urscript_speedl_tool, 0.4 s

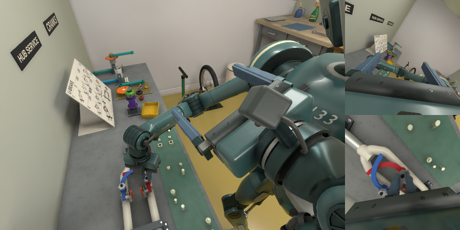R -128 598 379, -1 100 1, 97 1 -25, 15. L 50 161 243, -43 7 90, 82 -38 42, 110. Base. Camera 1518, -3 63 77, 100 5 0

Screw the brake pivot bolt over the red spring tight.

speedl(in_tool([0.002, 0.001, -0.002, 0.00, 0.01, -1.91]), a=5) # right
rq_move(221) # right
speedl(in_tool([0.000, 0.000, 0.000, 0.00, 0.00, 0.00]), a=5) # left
rq_move(0) # left
set_base([0.000, 0.000, 0.000])
